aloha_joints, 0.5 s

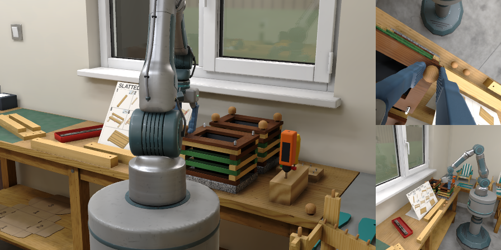R joints -6 15 122 0 44 11, 455 45 187, -2 0 -100, 9 100 0, 29. Torso joints 133. Base. Camera -1107 -351 647, 94 22 -27, 23 -97 0
[-0.103, 0.262, 2.122, 0.005, 0.771, 0.188, 0.33, 0.133, 0.000, 0.000, 0.000]

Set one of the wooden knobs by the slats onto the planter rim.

[-0.082, 0.283, 2.094, -0.005, 0.770, 1.300, 0.20, 0.133, 0.000, 0.000, 0.000]
